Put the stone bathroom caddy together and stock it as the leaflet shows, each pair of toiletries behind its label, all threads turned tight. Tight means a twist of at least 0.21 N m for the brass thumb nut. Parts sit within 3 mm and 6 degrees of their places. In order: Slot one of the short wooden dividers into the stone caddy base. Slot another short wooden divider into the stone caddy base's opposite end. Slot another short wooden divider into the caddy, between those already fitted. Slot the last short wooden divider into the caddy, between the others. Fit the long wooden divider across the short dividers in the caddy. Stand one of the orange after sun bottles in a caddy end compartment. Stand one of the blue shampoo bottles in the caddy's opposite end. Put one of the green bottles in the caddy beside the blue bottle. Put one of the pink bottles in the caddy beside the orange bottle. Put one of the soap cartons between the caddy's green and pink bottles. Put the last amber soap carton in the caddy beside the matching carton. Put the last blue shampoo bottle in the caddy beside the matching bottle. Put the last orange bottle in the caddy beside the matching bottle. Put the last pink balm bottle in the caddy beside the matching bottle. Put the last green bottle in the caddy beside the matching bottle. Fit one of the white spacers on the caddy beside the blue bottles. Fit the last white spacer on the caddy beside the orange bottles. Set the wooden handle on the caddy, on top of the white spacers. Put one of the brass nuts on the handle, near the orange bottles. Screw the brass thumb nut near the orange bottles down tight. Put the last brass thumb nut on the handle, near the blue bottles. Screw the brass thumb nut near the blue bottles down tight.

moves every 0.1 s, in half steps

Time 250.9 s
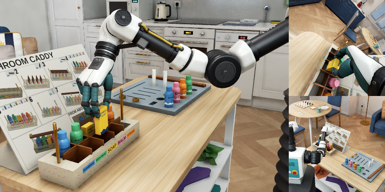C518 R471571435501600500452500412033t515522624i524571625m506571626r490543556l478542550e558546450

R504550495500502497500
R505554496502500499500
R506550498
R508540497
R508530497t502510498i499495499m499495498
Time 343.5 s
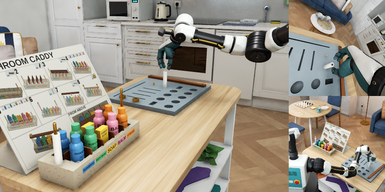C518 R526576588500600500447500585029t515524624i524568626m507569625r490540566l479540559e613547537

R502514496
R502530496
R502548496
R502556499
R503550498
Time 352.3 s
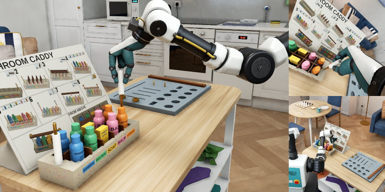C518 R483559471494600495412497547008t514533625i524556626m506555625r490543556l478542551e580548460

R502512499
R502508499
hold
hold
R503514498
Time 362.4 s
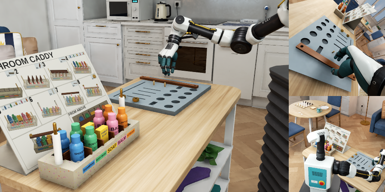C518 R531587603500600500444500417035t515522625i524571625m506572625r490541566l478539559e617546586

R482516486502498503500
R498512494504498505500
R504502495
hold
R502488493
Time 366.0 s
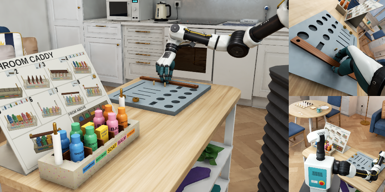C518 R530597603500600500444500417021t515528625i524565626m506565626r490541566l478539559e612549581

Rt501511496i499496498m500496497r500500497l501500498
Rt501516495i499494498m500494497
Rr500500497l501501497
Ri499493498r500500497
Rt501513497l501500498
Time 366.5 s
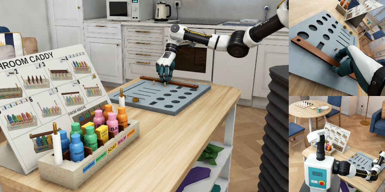C518 R530597603500600500444500417019t515530624i524565625m506565625r490541562l479540556e612549581

Rr500500497l500500498
hold
Rt501513496r500501497l500500498
R500478490
R501466492r500501497l500501498
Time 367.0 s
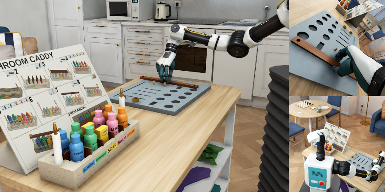C518 R530597603500600500444500417019t515530624i524565625m506565625r490541558l479540553e612549581

R501454492504500505500
R499438493504504505500
R497428490504510505500r500501499l500501499
R494434492504520505500
R491448489502532503500
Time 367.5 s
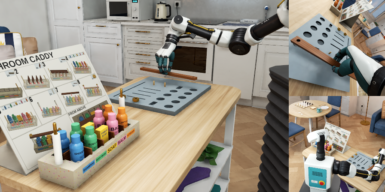C518 R529585603500600501436500424019t515530624i524565625m506565625r490542556l478542551e614547584

R490460490500540503500
R490462490500542503500
R491464495501542502500
R492464493500542500500
R492466493500540500500
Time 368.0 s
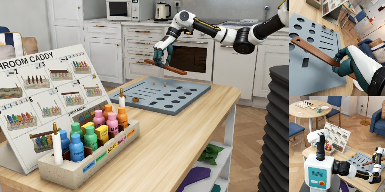C518 R525576600500600500413500451019t515530624i524565625m506565625r490542556l478542551e620546587

R494466495501540502500
R494466495501540502500
R494466495500542500500
R492466493500540500500
R491466492500540500500
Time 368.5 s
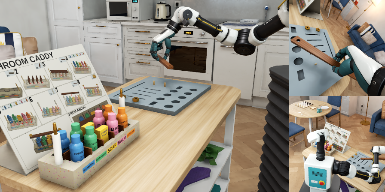C518 R521568599500600500401500483019t515530624i524565625m506565625r490542556l478542551e620548586

R491466492500540500500
R489466493501540502500
R489466493501540502500
R489466493500540500500
R489468493500540500500
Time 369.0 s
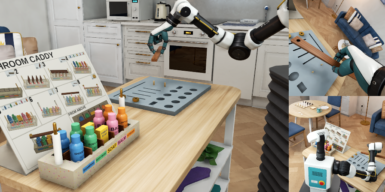C518 R518560599499600500401499515019t515530624i524565625m506565625r490542556l478542551e613552579

R489468493500540500500
R488468491502540499500
R487466493502540499500
R485468491502536499500
R487472493500530500500
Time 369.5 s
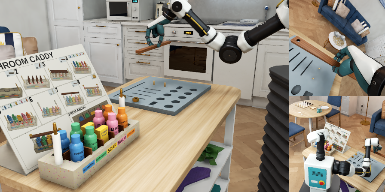C518 R514552597499600500413500550019t515530624i524565625m506565625r490542556l478542551e599553567

R491478495500524500500
R492484496502520499500
R498490497
hold
hold
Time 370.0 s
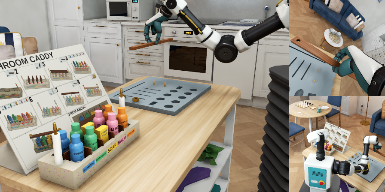C518 R512549597500600500420500560019t515530624i524565625m506565625r490542556l478542551e593551561

R502500496
hold
B500500502
B500500510
B500500521
B500500533
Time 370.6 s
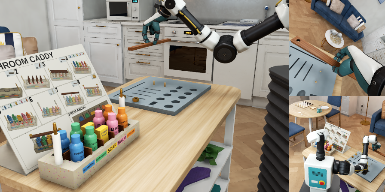C518 R509549593500600500418500557019t515530624i524565625m506565625r490542556l478542551e590551559

B501501544
B501501553
B501501562
B500501570
B500501576
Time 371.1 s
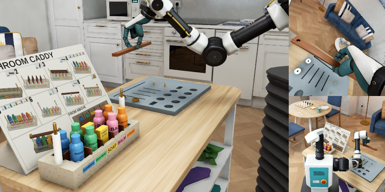C518 R488549562500600500408500540019t515530624i524565625m506565625r490542556l478542551e575551545

B501501581
B501501583
B501502583
B501502584
B501501581
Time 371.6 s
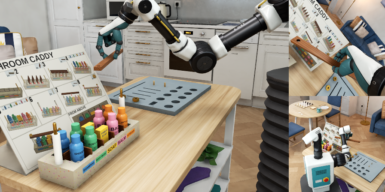C518 R470549509500600500401500512019t515530624i524565625m506565625r490542556l478542551e558551517

B500501578
B500501571
B501501564
B501501555
B500501546
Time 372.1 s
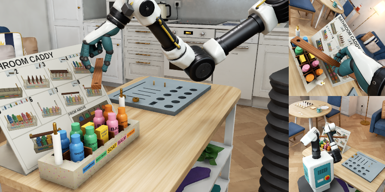C518 R467549462500600500401500487019t515530624i524565625m506565625r490542556l478542551e550551492

B500500536
R506498501498500501500 B500500525
R504498502 B500500513
hold
hold
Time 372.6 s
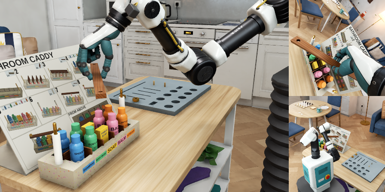C518 R469549447500600499402499479019t515530624i524565625m506565625r490542556l478542551e549551484

hold
hold
R506500501500500500500
hold
hold
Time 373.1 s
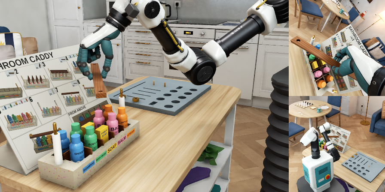C518 R469549447500600499402499480019t515530624i524565625m506565625r490542556l478542551e549551484

hold
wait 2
R505500496500506500500
R504500495500510500500
R504502492500518500500
R504504489501524502500
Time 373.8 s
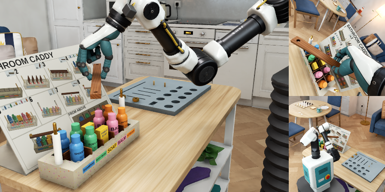C518 R469549447500600498401500489019t515530624i524565625m506565625r490542556l478542551e550551482

R503506488501532502500
R503508488500536500500
R503508488500540500500
R503508488500542500500
R502508486501542502500
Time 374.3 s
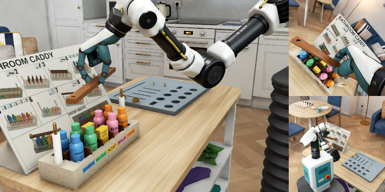C518 R468551444500600498402500519019t515530624i524565625m506565625r490542556l478542551e553550471

R503510488501540502500
R502510486501536502500
R502512486500530500500
R501522482500516500500t500512496i500493498r500501499
R501532482
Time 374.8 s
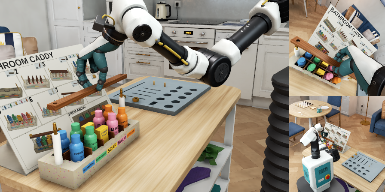C518 R467556440499600498411500545019t514530624i524564625m506565625r490543556l478542551e555547463

R502528486501500502500
R504518495
R504508499
hold
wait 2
R506500501
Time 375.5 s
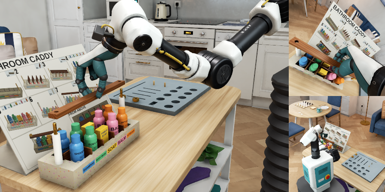C518 R467560438499600498411500545019t514530624i525564625m506565625r490543556l478542551e556549462

Rt502513497i499494499
hold
hold
hold
hold
hold
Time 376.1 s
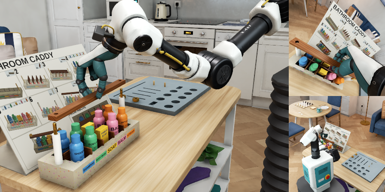C518 R467560439499600498411500545019t514530624i525564626m506565625r490543556l478542551e556549462

R504500499500502500500
hold
R504502499501504502500
R506504498500504503500
R506506498500504503500
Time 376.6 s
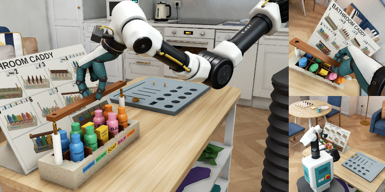C518 R467560438498600498412499548019t514530624i525564626m506565625r490543556l478542551e556549462

R504508499
R504510499
R506510501
R506510501
R506508501
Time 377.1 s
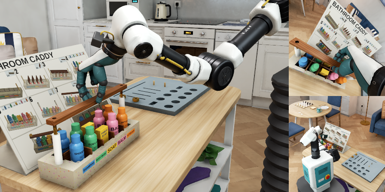C518 R467563438498600498413499548019t514530624i525564626m506565625r490543556l478542551e557550462

R506510501t503513497i498493498
R506510501
R506512501
R504512499
R506512501
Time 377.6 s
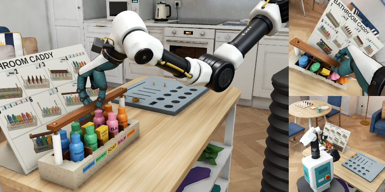C518 R467566438498600498413499548019t515530624i524564626m506565625r490543556l478542551e558551463

R506510501
R506508501500502500500
R506512501
R504500502500500500500
R506498501
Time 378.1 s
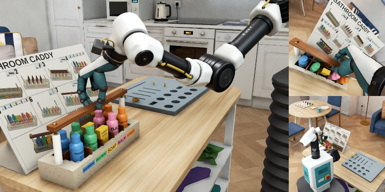C518 R467567438498600498413499549019t515530625i524564625m506565625r490543556l478542551e558552463

hold
hold
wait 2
R506500498
R505500496503500500500
R504500492504500499500
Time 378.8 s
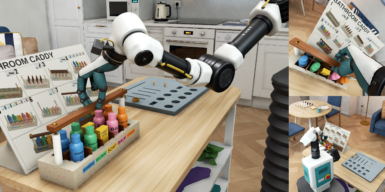C518 R467567438498600499413499549019t515530625i524564625m506565625r490543556l478542551e558552463

R504500495
R503500500
R502500503
R504498505
R506498505500500500500
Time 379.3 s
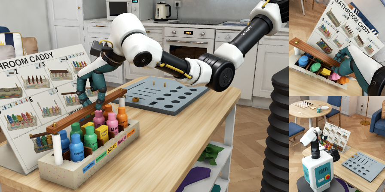C518 R466567438498600499413499549019t515530625i524564625m506565625r490543556l478542551e558551462

R511498504
R511498501
R510498497t501513496m499494498
R509498495
R508498494
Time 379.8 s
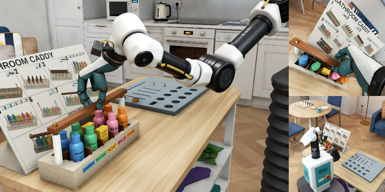C518 R467567438498600499413499549019t515531624i524565626m506566625r490543556l478542551e558552462

R505500496
R504504499
R503508500
R506510501
R506508501
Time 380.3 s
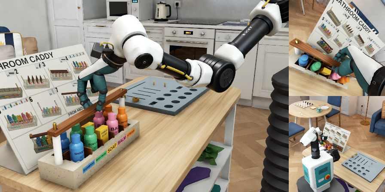C518 R467568438498600499413499549019t515531624i524565626m506565625r490543556l478542551e558552462

R506508501
R504510499
hold
R506500501500500500500
hold
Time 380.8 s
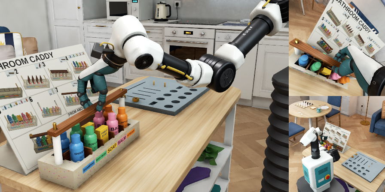C518 R467569438498600499413499549019t515531624i524564625m506565625r490543556l478542551e558552463

hold
R506500501
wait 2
R504500499
R503502498
R502502496501498502500
R499502498
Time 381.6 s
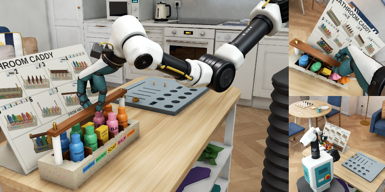C518 R467569438498600499413499549019t515530624i524564625m506565625r490543556l478542551e558552462

R500502503
R502498506
R506496508
R511496507
R511496504
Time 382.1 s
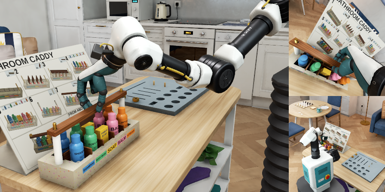C518 R467569438498600499413499548019t515530624i524564625m506565625r490543556l478542551e558552463

R513498500t500513497m500495499
R512498496
R509498493
R505498494
R503502498t499511496i499492497m500493497
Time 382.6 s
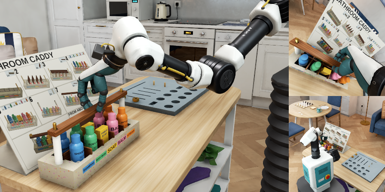C518 R467569438498600499413498549019t515531624i524565626m506566626r490543556l478542551e559552463

R503506500
hold
R504502502
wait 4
R506500501
hold
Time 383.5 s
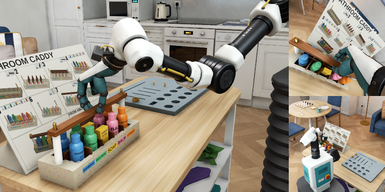C518 R467570438498600499413499549019t514530624i524564625m506565625r490543556l478542551e559553463

hold
Rt500507498i500496499m500497499
Rt500501500i500499500m500499500
Rt500498500i500502500m500502500
Rt500496500i500504500m500504500
Rt500496500i500504500m500505500
Rm500503500
Rt500498500i500502500m500502500r500498504l501498502
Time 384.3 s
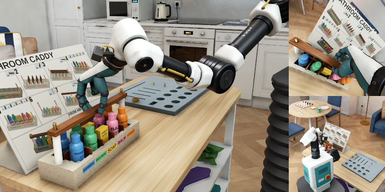C518 R467570438498600499413499549029t515525624i524569625m506570625r490543556l478542551e559553463

Rt500498500l500499503
Ri500501500r500498507l501498506
Rr500500504
Rr500500502l500500503
Rr500500502l500500502
Rl500500502
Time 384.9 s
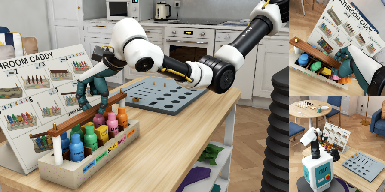C518 R467570438498600499413499549031t514523624i524570625m506570625r490541563l478540558e559553463

Ri500501500
Rt500497501i499505501m500497498
Rt500487502i497516503m499484488
Rt501475501i495525501m499476471r500500501
Rt501472499i495529498m500479460
Rt501476497i494520496m500482459r500500502
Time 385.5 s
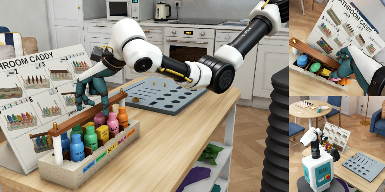C518 R466571439498600499413499549056t515501626i519595627m505549599r490541565l479540559e558553463

Rm501494476r500499501
hold
Rm501500497
hold
hold
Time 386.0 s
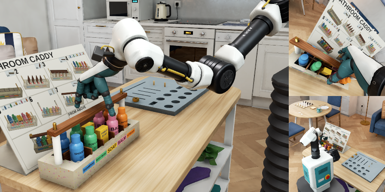C518 R467570438498600499413499549072t516488623i515605624m506544575r490540566l479540559e559553463

R507488502500496500500
R506476505500492500500
R507462509500486500500
R509452511500482500500
R510438513500476500500
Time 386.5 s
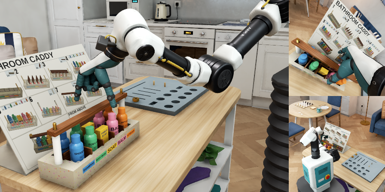C518 R467564440498600499409499541072t516488623i515605624m506544575r490540566l479540559e557552465

R508432514500472500500
R508430514502472499500
R508434514503474500500
R509442508501478502500
R509454508500484500500
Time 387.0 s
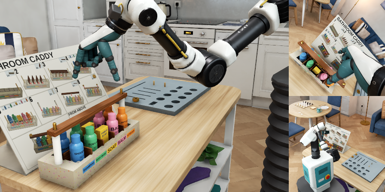C518 R468548443499600499402499520072t516488623i515605624m506544575r490540566l479540559e553549468

R506472505500490500500
hold
hold
hold
hold
B501501494
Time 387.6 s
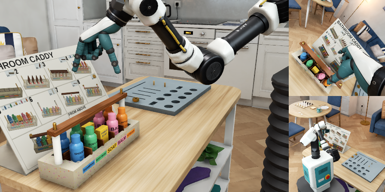C518 R469544444499600499401499516072t516488623i515605624m506544575r490540566l479540559e551547469

B504504483
B507508468
B509511455
B512513444
B514515435
